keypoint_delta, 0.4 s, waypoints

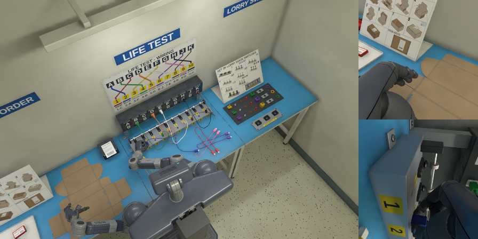R -324 1805 950, 62 56 55, -58 -13 80, 1, tips 11 39 123, 16 65 126, 6 45 62, -10 43 56, -22 42 51. L -696 1675 463, 10 77 63, 99 0 -15, 96, tips 15 12 123, 21 -106 124, 4 -106 125, -13 -107 122, -28 -104 102. Base. Camera 1855, -4 84 54, 100 5 0

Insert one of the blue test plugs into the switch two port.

R494497510511502483503506493t498497499i498505500m500500500r499500500l500500500 L499500501500501500500501500 B500500500
